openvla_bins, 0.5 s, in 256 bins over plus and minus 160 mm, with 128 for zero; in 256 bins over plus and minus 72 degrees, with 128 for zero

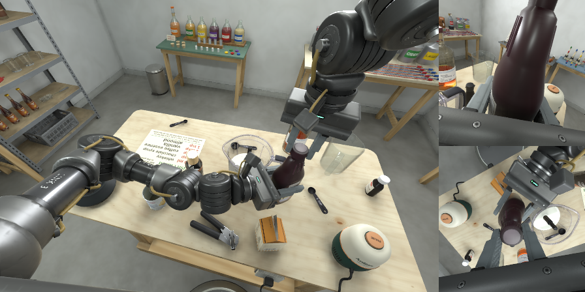R 170 7 400, -1 66 75, -89 -34 29, 32. L 188 85 495, 95 -10 31, 28 73 -63, 52. Base. Head 5 49. Camera 694, 0 -66 -75

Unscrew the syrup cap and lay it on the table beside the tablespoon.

128 127 127 128 126 126 57 128 128 128 128 128 128 110 128 128 128 128 128
